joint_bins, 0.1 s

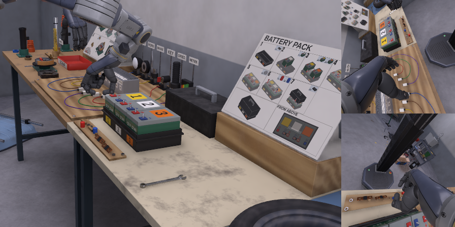R joints 49 77 -108 85 112 -85 -115, 362 -197 163, 0 0 -100, -85 52 0, 10, tips 18 29 106, 18 64 108, 6 43 74, -10 40 66, -22 39 60. L joints 68 68 -80 99 85 -88 -47, 420 270 251, -7 25 -97, -25 93 26, 85, tips 15 3 124, 21 -97 125, 4 -97 125, -12 -98 122, -27 -94 107. Torso joints 685. Base. Camera -91 -1344 534, 50 80 -32, 86 -51 6

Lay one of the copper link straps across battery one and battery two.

118 126 122 122 122 125 110 28 128 128 128 128 128 128 128 128 128 128 128 128 128 128 128 128 129 129 128 129 128 128 226 128 128 128 128 128 128 128 128 128 128 128 128 128 128 128 127 128 128 128
